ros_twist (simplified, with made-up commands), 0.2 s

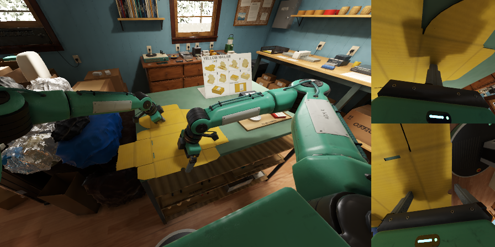R 425 -130 16, 3 24 -97, -100 5 -2, 110. L 711 -98 18, 28 -43 -86, 96 9 27, 0. Base. Head -20 41. Camera 130 -30 488, 71 -26 -66, -34 -94 0

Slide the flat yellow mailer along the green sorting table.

right_twist: {linear: {x: 0.019, y: 0.071, z: 0.000}, angular: {x: 0.04, y: 0.02, z: 0.04}}
right_gripper: {position: 0.110}
left_twist: {linear: {x: 0.025, y: 0.051, z: 0.000}, angular: {x: 0.00, y: 0.00, z: 0.00}}
left_gripper: {position: 0.000}
cmd_vel: {linear: {x: 0.000, y: 0.000}, angular: {z: 0.00}}
head: {pan: 0.00, tilt: 0.00}
